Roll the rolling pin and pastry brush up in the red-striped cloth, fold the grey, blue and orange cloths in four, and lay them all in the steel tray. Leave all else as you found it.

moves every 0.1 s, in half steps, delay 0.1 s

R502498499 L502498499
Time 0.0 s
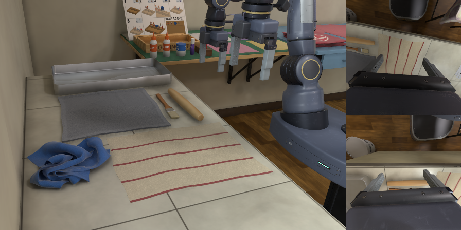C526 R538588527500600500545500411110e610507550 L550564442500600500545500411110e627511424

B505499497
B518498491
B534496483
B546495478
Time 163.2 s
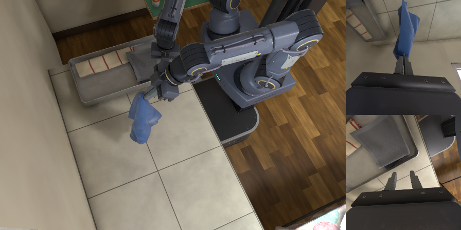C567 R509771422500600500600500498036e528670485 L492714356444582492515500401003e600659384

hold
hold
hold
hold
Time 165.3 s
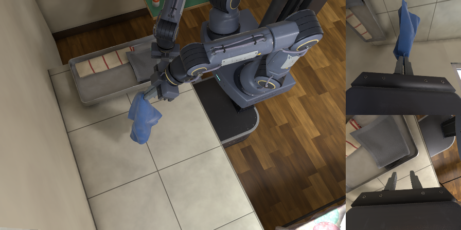C567 R509771421500600500600500498036e528670485 L492714356444582492515500401003e600659384

R505498467478506505500
R506498463472508506500
R506498463472508506500
R505496461472508506500
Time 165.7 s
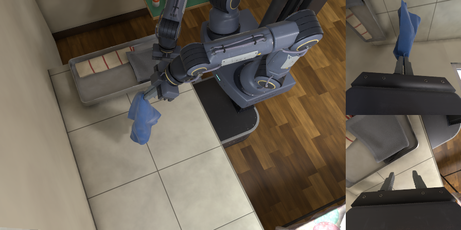C567 R509771415496599484600503493050e529669487 L492714356444582492515500401003e600659384

R506496458471508508500
R507496460471508508500
R506496463472508506500
R503496462472508506500
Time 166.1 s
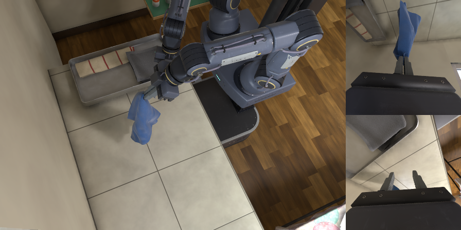C567 R510770406489593464599506486050e531668487 L493714356444582492515500401003e600659384

R503496462472508506500
R505496461472508506500
R506494463473508507500
R507494462471508508500
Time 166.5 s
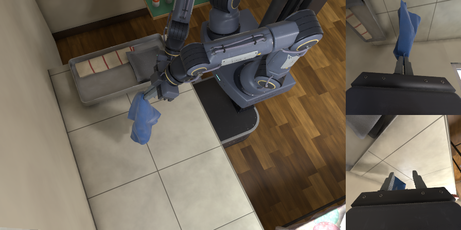C567 R511769397483583447597506478050e536666482 L492714356444582492515500401003e600659384

R507494462470508506500
R506494463472508506500
R506492463472508506500
R504490463470508506500
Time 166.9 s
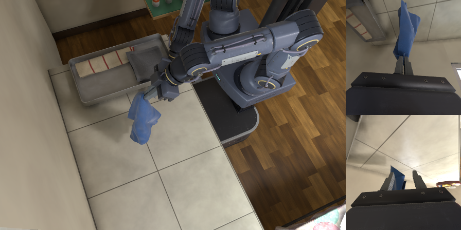C567 R512769388476569431596505471050e547665468 L493714356444582492515500401003e600659384

R502492464471508508500
R504492463471510508500
R505492465473508507500
R505492465472508506500e522526440
